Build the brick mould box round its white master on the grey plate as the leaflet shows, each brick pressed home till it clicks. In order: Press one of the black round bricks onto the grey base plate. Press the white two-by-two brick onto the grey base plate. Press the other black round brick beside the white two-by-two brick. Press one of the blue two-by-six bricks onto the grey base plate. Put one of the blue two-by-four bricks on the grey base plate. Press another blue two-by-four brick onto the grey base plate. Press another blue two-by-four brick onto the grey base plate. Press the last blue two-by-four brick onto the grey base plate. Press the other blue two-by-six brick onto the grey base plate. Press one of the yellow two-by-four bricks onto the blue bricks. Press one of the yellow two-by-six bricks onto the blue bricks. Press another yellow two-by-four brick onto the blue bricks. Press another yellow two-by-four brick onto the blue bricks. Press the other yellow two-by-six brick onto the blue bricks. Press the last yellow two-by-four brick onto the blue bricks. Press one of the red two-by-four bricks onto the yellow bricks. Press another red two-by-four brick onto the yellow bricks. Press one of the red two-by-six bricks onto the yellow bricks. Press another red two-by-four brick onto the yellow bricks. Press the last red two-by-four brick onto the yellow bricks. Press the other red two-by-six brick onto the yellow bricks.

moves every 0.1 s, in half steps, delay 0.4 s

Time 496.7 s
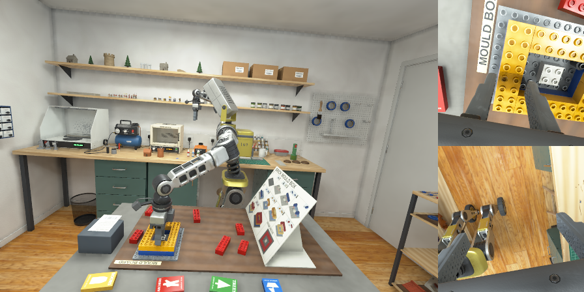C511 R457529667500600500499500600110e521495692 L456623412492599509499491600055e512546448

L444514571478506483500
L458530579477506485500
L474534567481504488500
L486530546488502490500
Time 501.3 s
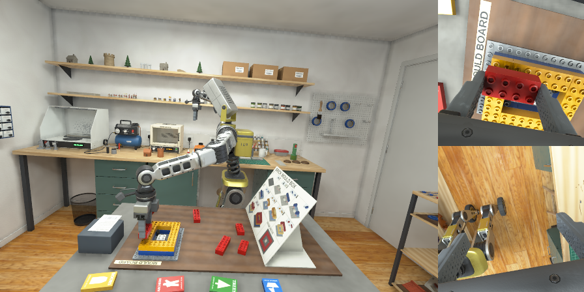C511 R457529667500600500499500600110e521495692 L445619415500600500496500600063e506547449

L500524500
L500522500
L500516500
L500510500
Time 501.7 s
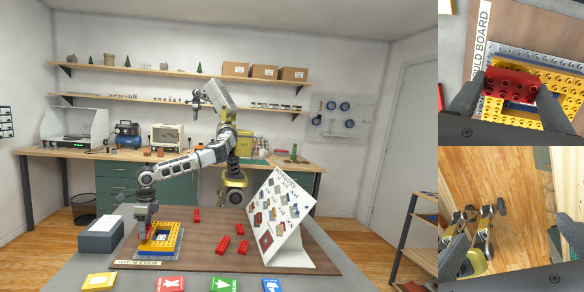C511 R457529667500600500499500600110e521495692 L445621415500600500495500600063e506547449

L500510500
L500510500
L500512500
L500518500
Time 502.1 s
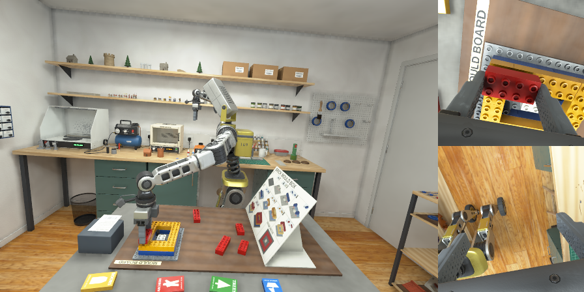C511 R457529667500600500499500600110e521495692 L445625415500600500495500600063e505549450

L500524500
L500530500
hold
hold
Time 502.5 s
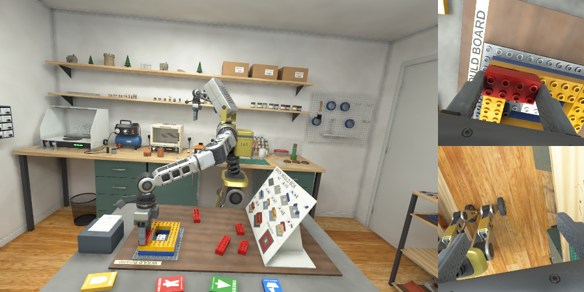C511 R457529667500600500499500600110e521495692 L445625415499600500495500600063e504549450

L500526500
L500528500
L500532500
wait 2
L500520500
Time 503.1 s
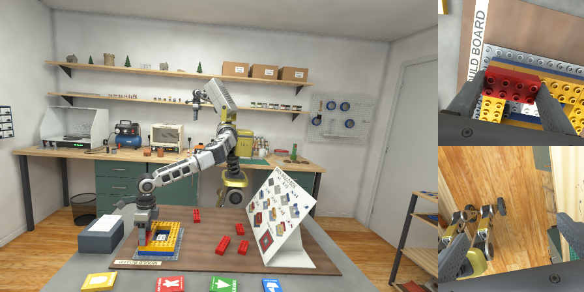C511 R458529668500600500499500600110e521495692 L445626415499600500495500600063e504549450

L500510500
L500506500
L500504500501500498510
L500502500501500498507
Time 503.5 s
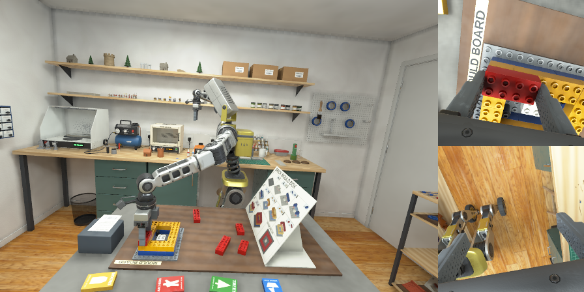C511 R458529668500600500499500600110e521496692 L445626415499600500495500600063e504549450

hold
hold
hold
hold
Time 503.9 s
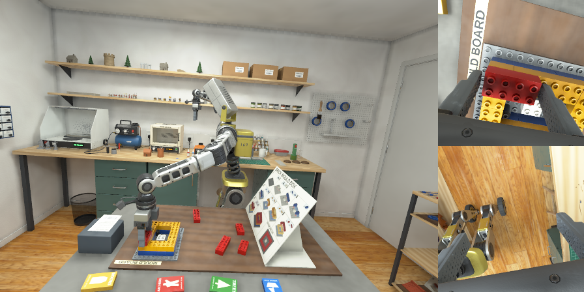C511 R457529667500600500499500600110e521495692 L445627415500600500495500600070e504549450

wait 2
L500478500
L504458501500496500500
L524456503500482500500
L550466506500468500483
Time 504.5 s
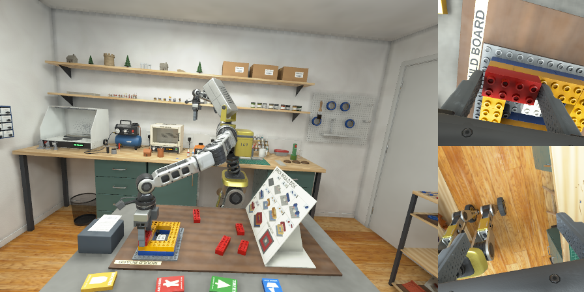C511 R457529667500600500499500600110e521495692 L445626415500600500495500600070e504549450

L583484510500462500500
L609504513500462500500
L621514513500464500500e598454506
L623518513502464501500e592458515
